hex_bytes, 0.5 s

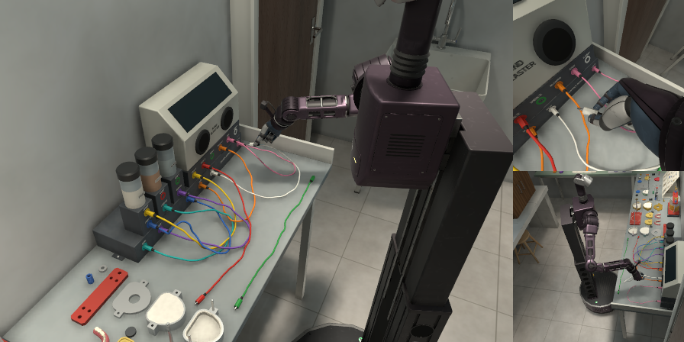R 3 850 1237, -61 74 -29, 6 41 91, 2, tips 13 29 104, 13 50 105, 6 37 53, -9 36 47, -19 35 43. Base. Camera 1012, 0 62 79, 100 0 0

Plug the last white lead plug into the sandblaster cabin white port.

8C0D967837BA936ADFFE78198867C08197807BF800800800800800800800800800800800800
